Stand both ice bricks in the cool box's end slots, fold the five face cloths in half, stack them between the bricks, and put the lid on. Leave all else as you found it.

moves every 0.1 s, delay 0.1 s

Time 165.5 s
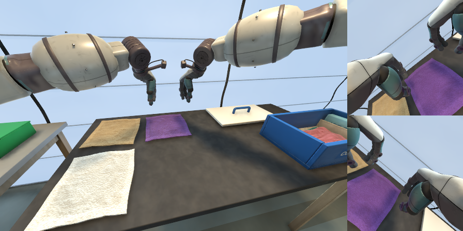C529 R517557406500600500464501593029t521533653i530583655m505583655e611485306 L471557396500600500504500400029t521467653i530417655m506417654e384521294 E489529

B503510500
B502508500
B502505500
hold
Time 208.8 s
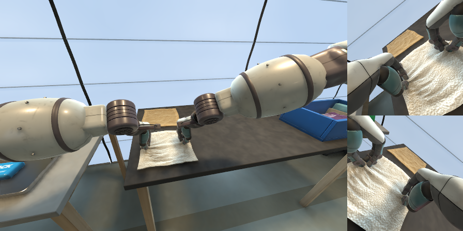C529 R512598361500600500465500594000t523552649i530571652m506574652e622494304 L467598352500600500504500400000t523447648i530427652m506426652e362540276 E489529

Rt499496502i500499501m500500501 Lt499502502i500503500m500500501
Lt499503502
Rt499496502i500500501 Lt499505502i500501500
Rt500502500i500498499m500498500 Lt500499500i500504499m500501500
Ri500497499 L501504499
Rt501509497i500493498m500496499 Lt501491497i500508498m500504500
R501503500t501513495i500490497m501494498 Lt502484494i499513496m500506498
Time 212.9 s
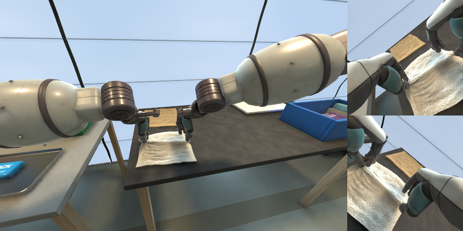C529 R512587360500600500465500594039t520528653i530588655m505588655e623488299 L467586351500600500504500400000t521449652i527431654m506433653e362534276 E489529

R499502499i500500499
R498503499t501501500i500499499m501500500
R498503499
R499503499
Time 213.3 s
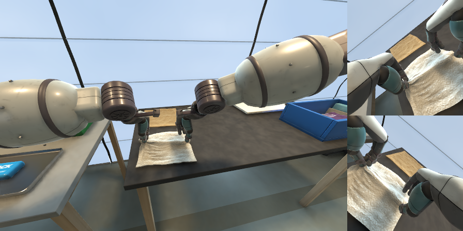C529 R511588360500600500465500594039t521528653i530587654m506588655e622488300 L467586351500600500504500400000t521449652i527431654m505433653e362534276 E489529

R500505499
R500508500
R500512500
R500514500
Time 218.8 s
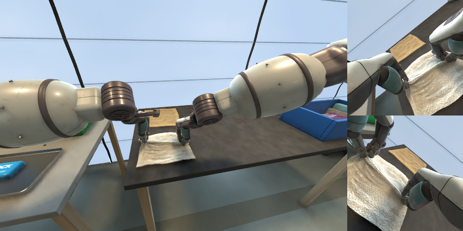C529 R511598360500600500465500594000t523550651i530571654m506571653e621493304 L467586351500600500504500400000t521449652i527431654m505433653e362534276 E489529

hold
Ri499480492
R500502499t502526488m500491496
R500500499i499479492
R500498499
R501495499t502527488
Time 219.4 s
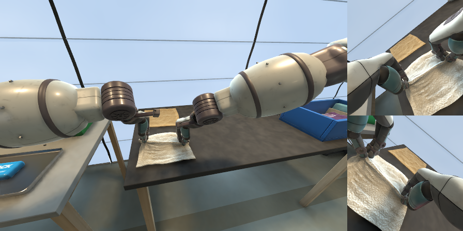C529 R511597360500600500465500594000t523550652i531571654m506570653e621492304 L467586351500600500504500400000t521449652i527431654m505433653e362534276 E489529

R501492499m501491496
R500489500
R500488500t502528488i498479491
R500487501m500491496 L500499500
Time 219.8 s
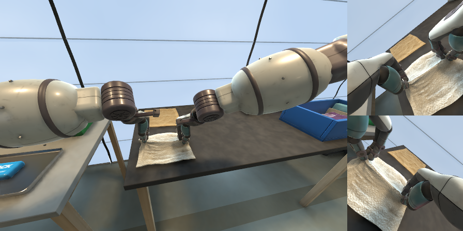C529 R511593360500600500465500594000t523550652i530571654m507570653e621490302 L467586351500600500504500400000t521449652i527431654m505433653e362534276 E489529

R500487501 L500498500
R500485500 L500497500
R500484500 L500496500
R500483500 L500494500
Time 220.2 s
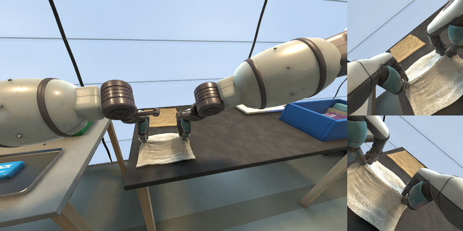C529 R511587360500600500465500594000t522551652i529571655m506569653e622487300 L467585351500600500504500400000t521449652i527431654m505433653e362534276 E489529

R500483501 L500490500
R500482501 L500485500
R500482500 L500482500
R500481500 L500481500
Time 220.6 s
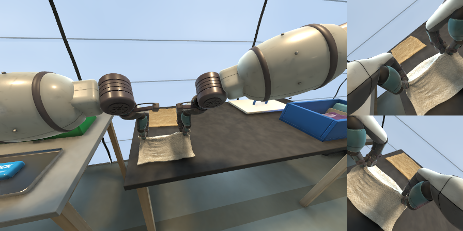C529 R511580360500600500465500594000t522551652i529571655m506569653e622484297 L467579351500600500503500400000t521449652i527431654m505433653e362531276 E489529

R500480500 L500481500e501488499
R500480501 L500480501e501487499
R500480501 L500480500e501488499
R500482500 L500480500e501489499
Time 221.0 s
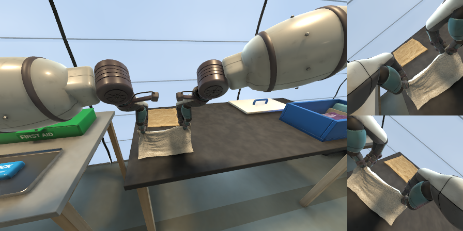C529 R511572360500600500465500594000t522551652i529571655m506569653e623481294 L467571351500600500504500400000t521449652i527431654m505433653e363527275 E489529

R499481500 L500481500
R499481500 L500481500
R500483500 L500483500
R500483501e502498496 L500483501
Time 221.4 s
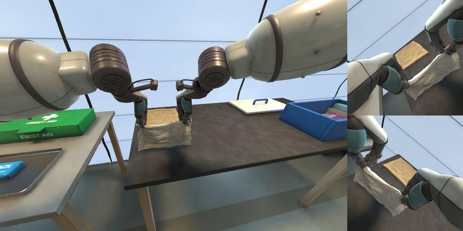C529 R511566360500600500465500593000t522551652i529571655m506569653e623479292 L467565351500600500503500400000t521449652i527431654m506433653e363524275 E489529

R500487501 L500487501
R500494500
hold
R500500500 L500500500
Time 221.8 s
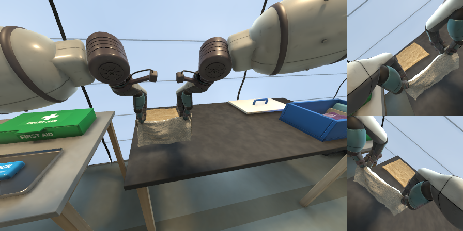C529 R511561360500600500465500594000t522551652i529571655m506569653e624478291 L467560352500600500504500400000t521449652i527431654m505433653e364522275 E489529

hold
hold
hold
hold
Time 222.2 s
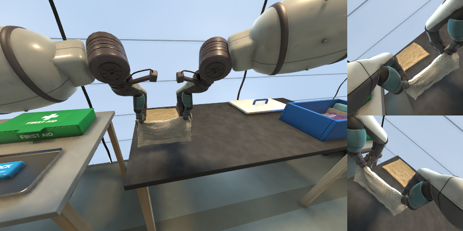C529 R511561360500600500465500594000t522551652i529571655m506569653e624478290 L467560351500600500504500400000t521449652i527431654m505433653e364522275 E489529

hold
hold
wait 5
R501500500 L501500499
R505497498 L505497498
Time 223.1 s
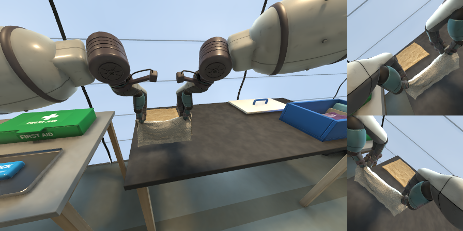C529 R511561360500600500465500594000t522551652i529571655m506569653e624478290 L467560351500600500504500400000t521449652i527431654m506433653e364522275 E489529

R511494495 L511494495
R518490492 L519490492
R524488490 L525488490
R526486489 L527487489e518485513
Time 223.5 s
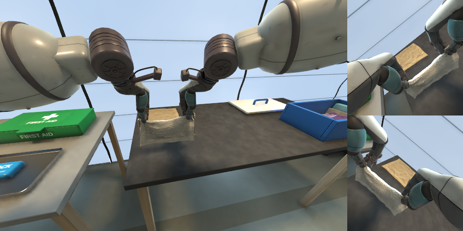C529 R515559358500600500464500593000t522551652i529571655m506569653e629479287 L472558350500600500503500400000t521449652i527431654m505433653e366520277 E489529

R526486489 L527487489e518483512
R525486489 L526486489
R525486489 L526486489
R525487489 L527487489
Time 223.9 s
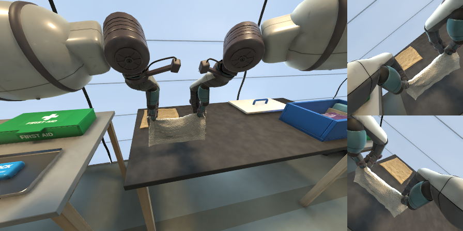C529 R527553354499600500465500593000t522551652i529571655m506569653e641484276 L484552345500600500503500400000t521449652i527431654m505433653e375513284 E489529

R526487489 L527487489
R526486489e523519481 L527487489
R526486489 L527486489
R526486489 L527486489e521483509
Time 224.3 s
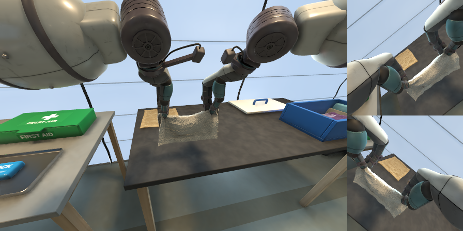C529 R536548349499600500464500593000t522551652i529571655m506569653e648490270 L493548341500600500504500400000t521449652i527431654m505433653e382509288 E489529

R524487489 L526487490
R520489491 L521490491
R514492494 L515492494
R507496497 L507496497
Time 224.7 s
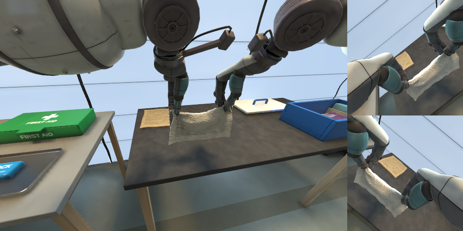C529 R547542345499600500464500593000t522551652i529571655m506569653e657499262 L504542336500600500504500400000t521449652i527431654m505433653e391503292 E489529

hold
R500500500 L500500500
hold
L500500500500499500500
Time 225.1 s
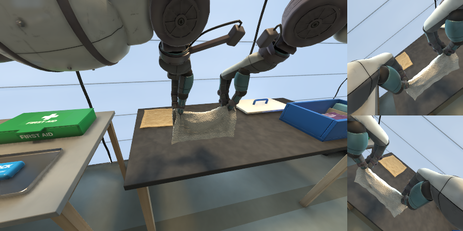C529 R548542344500600500464500593000t522551652i529571655m506569653e658499262 L506541335500600500504500400000t521449652i527431654m505433653e392502292 E489529

L500500500
hold
hold
hold
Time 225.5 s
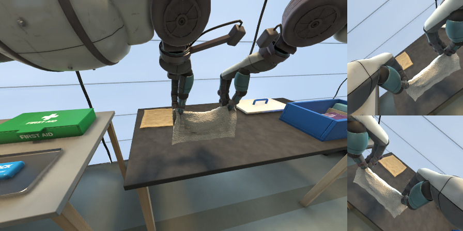C529 R548542344500600500464500593000t522551652i529571655m506569653e657499262 L506541335500600500504500400000t521449652i527431654m505433653e392502292 E489529

hold
hold
B500499500
B500497500
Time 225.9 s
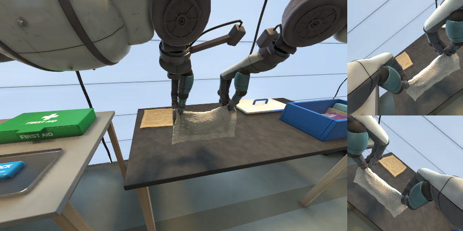C529 R548542344500600500464500593000t522551652i529571655m506569653e658499262 L506541335500600500504500400000t521449652i527431654m505433653e393502292 E489529

B499495500
B499493500
B499491500
B499489500
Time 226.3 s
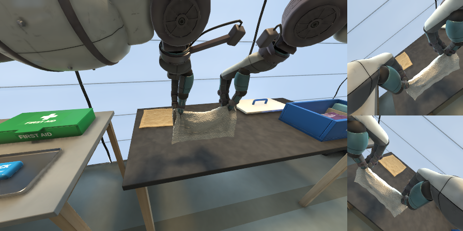C529 R548542344500600500464500593000t522551652i529571655m506569653e658499262 L505541335500600500504500400000t521449652i527431654m505433653e393502292 E489529

B499488500
B499486500
B499485500
B499483500
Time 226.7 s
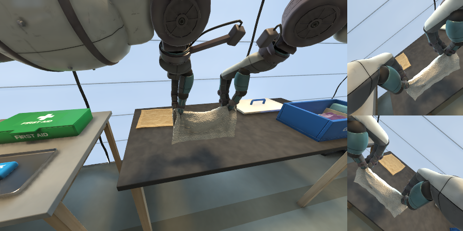C529 R548542344500600500464500593000t522551652i529571655m506569653e658499262 L506541335500600500504500400000t521449652i527431654m505433653e393502292 E489529

B499481500
B498479500
B498478500
B498477500
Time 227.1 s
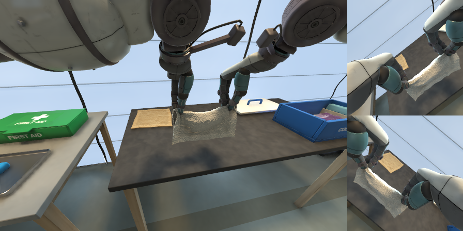C529 R548542344500600500464500593000t522551652i529571655m506569653e659499262 L506541335500600500504500400000t521449652i527431654m505433653e394502292 E489529

B498475500
B497473500
B497472500
B498471500
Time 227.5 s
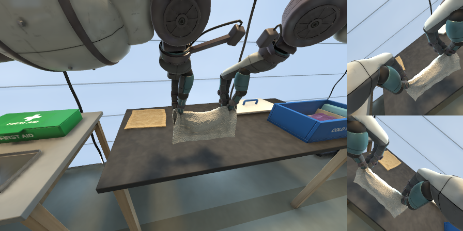C529 R548542344500600500464500593000t522551652i529571655m506569653e659499262 L506541335500600500504500400000t521449652i527431654m505433653e394502292 E489529

B498469500
B497468500
B497467500
B497466500
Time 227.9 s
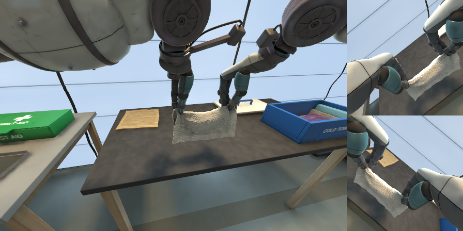C529 R548542344500600500464500593000t522551652i529571655m506569653e659499262 L505541335500600500504500400000t521449652i527431654m505433653e394502292 E489529

B497464500
B497463500
B497463500
B497462500
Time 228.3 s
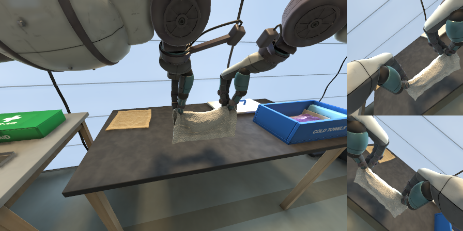C529 R548542344500600500464500593000t522551652i529571655m506569653e659499262 L505541335500600500504500400000t521449652i527431654m505433653e394502292 E489529

B497461500
B496460500
B496459499
B496458499
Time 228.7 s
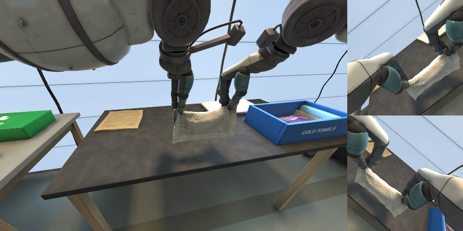C529 R548542344500600500464500593000t522551652i529571655m506569653e660499262 L506541335500600500504500400000t521449652i527431654m505433653e395502292 E489529

B497458500
B497458500
B497457500
B496457500
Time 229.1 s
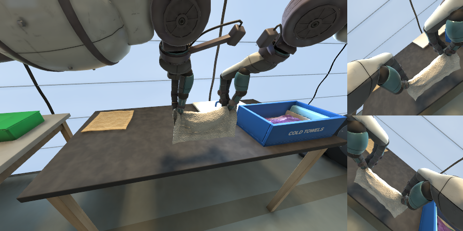C529 R548542344500600500464500593000t522551652i529571655m506569653e657499262 L505541335500600500504500400000t521449652i527431654m505433653e392502292 E489529

B496456500
B496456500
B496456500
B496456500
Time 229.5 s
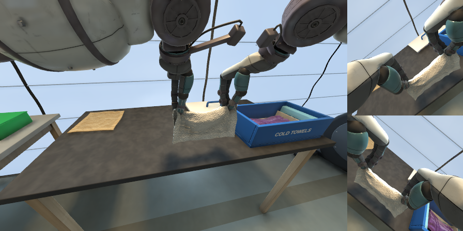C529 R548542344500600500464500593000t522551652i529571655m506569653e660499262 L505541335500600500504500400000t521449652i527431654m505433653e395502292 E489529

B496456500
B497456500
B497457500
B496457500
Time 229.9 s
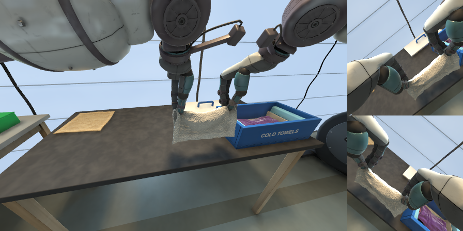C529 R548542344500600500464500593000t522551652i529571655m506569653e657499262 L505541335500600500504500400000t521449652i527431654m505433653e392502292 E489529

B496457500
B496457500
B497458500
B497458500
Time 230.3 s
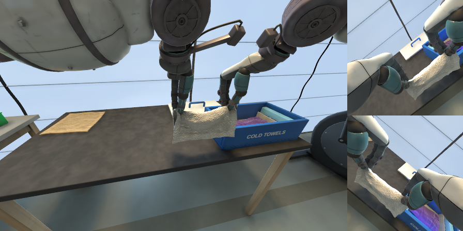C529 R548542344500600500464500593000t522551652i529571655m506569653e659499262 L505541335500600500504500400000t521449652i527431654m505433653e394502292 E489529

B497459500
B496460500
B496460500
B496461500
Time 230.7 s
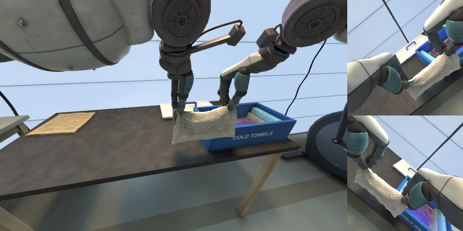C529 R548542344500600500464500593000t522551652i529571655m506569653e659499262 L505541335500600500504500400000t521449652i527431654m505433653e394502292 E489529

B497462500
B497463499
B497464500
B497465500
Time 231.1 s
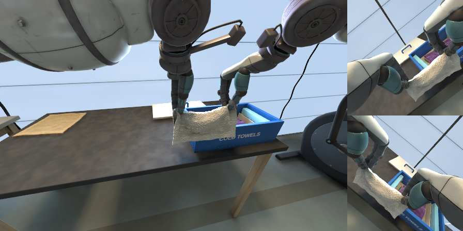C529 R548542344500600500464500593000t522551652i529571655m506569653e657499262 L505541335500600500504500400000t521449652i527431654m505433653e392502292 E489529

B497466500
B497467500
B497469500
B498470500
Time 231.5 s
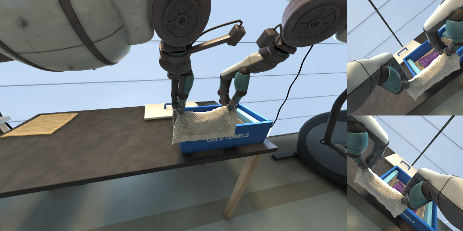C529 R548542344500600500464500593000t522551652i529571655m506569653e659499262 L505541335500600500504500400000t521449652i527431654m505433653e394502292 E489529

B498471500
B498472500
B498474500
B498476500
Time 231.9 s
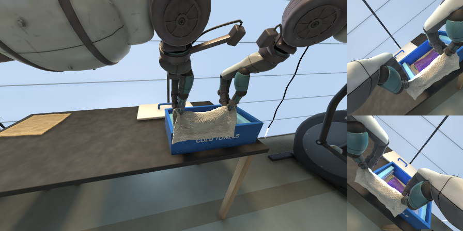C529 R548542344500600500464500593000t522551652i529571655m506569653e657499262 L505541335500600500504500400000t521449652i527431654m505433653e392502292 E489529

B498477500
B498479500
B498480500
B498482500
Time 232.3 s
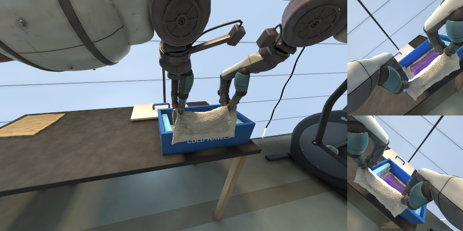C529 R548542344500600500464500593000t522551652i529571655m506569653e657499262 L505541335500600500504500400000t521449652i527431654m505433653e392502292 E489529

B499484500
B499485500
B499487500
B499489500
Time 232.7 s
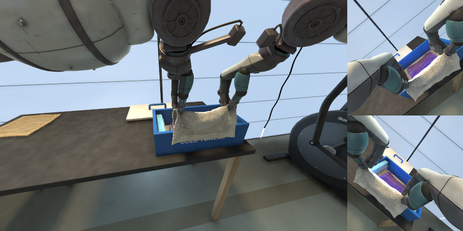C529 R548542344500600500464500593000t522551652i529571655m506569653e658499262 L506541335500600500504500400000t521449652i527431654m505433653e393502292 E489529

B499491500
B499492500
B499494500
B500496500
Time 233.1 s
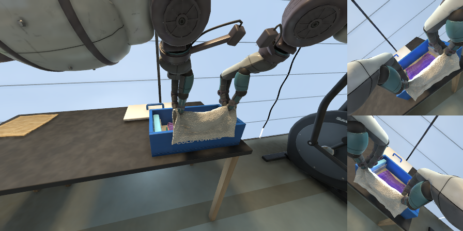C529 R548542344500600500464500593000t522551652i529571655m506569653e658499262 L505541335500600500504500400000t521449652i527431654m505433653e393502292 E489529

B500498500
hold
hold
hold
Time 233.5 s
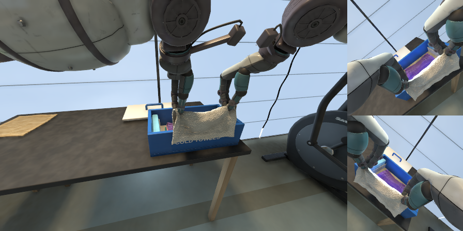C529 R548542344500600500464500593000t522551652i529571655m506569653e657499262 L505541335500600500504500400000t521449652i527431654m505433653e392502292 E489529

hold
hold
R500500503 L500500503
R499499507 L499500507
R498499511 L498500512
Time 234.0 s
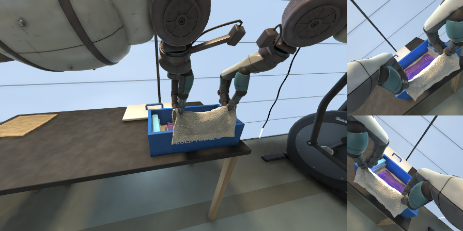C529 R548542344500600500464500593000t522551652i529571655m506569653e657499262 L505541336500600500504500400000t521449652i527431654m505433653e392502292 E489529

R497499514 L497500515
R497499516500501500500 L497500516500501500500
R497499516 L497500516
R497499516 L497500515
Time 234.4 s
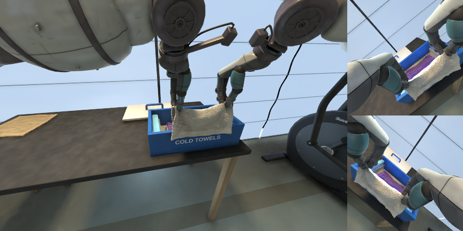C529 R547541350500600499465500594000t522551652i529571655m506569653e655496264 L505541341500600499504499400000t521449652i527431654m505433653e393504293 E489529

R497500516 L497499516
R498501516 L497500516e500500500
R498501516501501500500 L497501516
R498503515 L497503515501501500500
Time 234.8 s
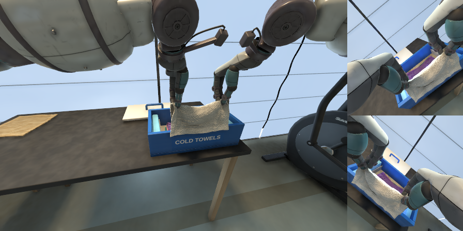C529 R546541357500600499465501594000t522551652i529571655m506569653e651492268 L503541348500600499504499400000t521449652i527431654m505433653e393505293 E489529

R497507513 L497506514
R497510512500500500500 L497509513
R498511511 L498512511
R499512510 L499512510
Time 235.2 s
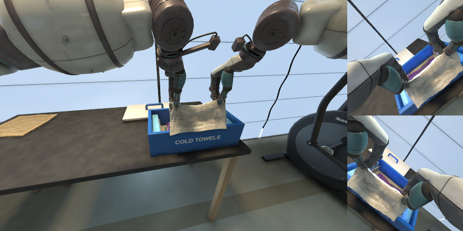C529 R545544363500600500466500594000t522551652i529571655m506569653e648491271 L502544354500600500503500400000t521449652i527431654m505433653e393508294 E489529

R499513509 L499513510
R498513509 L498513510
R498514509 L497514509
R498514508501500500500 L498514508501500500500e499505501
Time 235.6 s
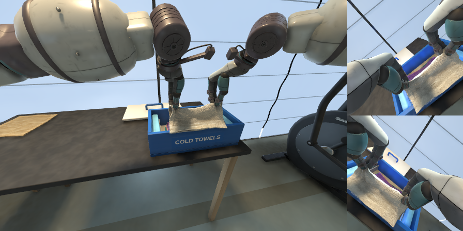C529 R544549366500600500466500594000t522551652i529571655m506569653e647491274 L502549358500600500503500400000t521449652i527431654m505433653e392512296 E489529

R499513508502500501500 L499514507
R499514507502500501500 L499513507502500500500
R499515506502500501500 L499514507
R498514507502500500500m500490496 L498515507502500500500
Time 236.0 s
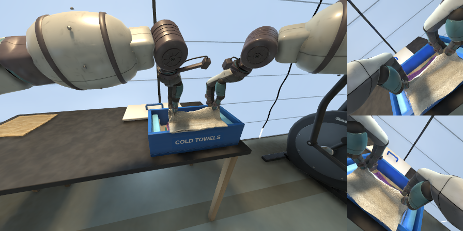C529 R544555370499600502466498594000t522551652i529571655m506569653e646492276 L501555362500600502503502400000t521449652i527431654m505433653e392514296 E489529

R498514508503500500500 L498515508503500501500
R498513508503500501500t503528487e500508506 L498513508503500501500
R499513508504500501500i500478491 L499513508504500501500
R499512509505500501500 L499513509505500501500
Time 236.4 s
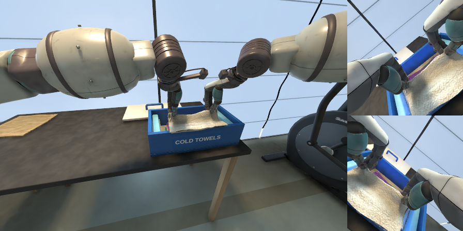C529 R543560373499600505466495594000t522551652i529571655m505569654e646494278 L500560364499600505503505400000t521449652i527431654m505433653e392517297 E489529

R498512510505500501500 L499513510505500501500e498503501
R498511510505500501500 L498511510504500500500
R499512510504500501500t504529487 L498511510504500500500
R498512510505500501500 L498512510505500501500
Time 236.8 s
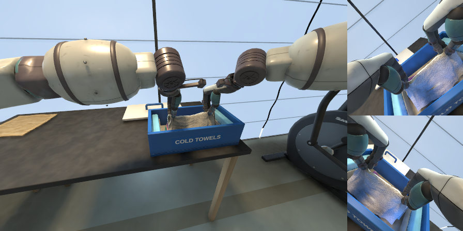C529 R543564377498599511466489593000t521550652i528571655m505569654e646496280 L500564368498599511503511401000t521449652i527431654m505433653e392518297 E489529

R498511511505500501500 L498512511505500501500
R498511510505499501500 L498511511505500501500
R498511510505499501500 L498511510506500501500
R498511510506500501500 L498512510506500501500
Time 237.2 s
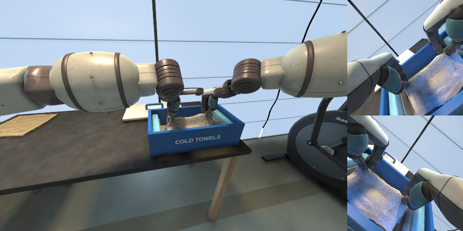C529 R542569381496598517466482592000t521551652i528571655m505569654e646498282 L499569373497598517503517401000t521449652i527430654m505433653e391522298 E489529

R498511511506500501500i501477490 L498511511506500501500
R498510511506500502500 L498511511505500501500e500505501
R498511511505500502500 L498511511505500501500e501503501
R498511511505500501500 L498511511505500501500e500506501
